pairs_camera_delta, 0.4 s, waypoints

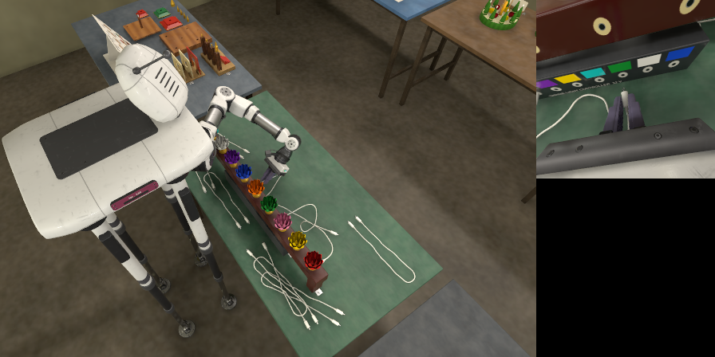R -15 7 1696, -56 74 36, -57 -67 48, 10. Base. Camera 2248, -2 -57 -82

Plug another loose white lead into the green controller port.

position x=-6 y=+9 z=+9 rotation rx=+0.0 ry=+0.5 rz=+0.7 grip=-10 | base forward=+0 left=+0 turn_left=+0.0
